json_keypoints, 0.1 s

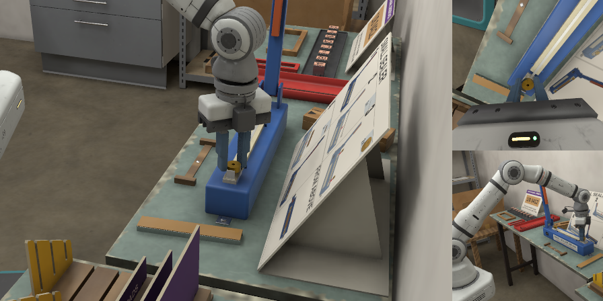R 617 -304 87, 0 1 -100, 95 33 0, 25. Base. Camera 506 -1198 592, 10 88 -47, 100 -9 4
{"arm": {"points": [616.6, -304.7, 207.0, 595.4, -311.1, 87.0, 637.8, -296.4, 87.1]}, "base": [0.0, 0.0, 0.000]}

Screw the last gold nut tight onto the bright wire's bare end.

{"arm": {"points": [619.2, -305.6, 206.7, 599.3, -299.9, 86.9, 638.2, -308.8, 86.6]}}
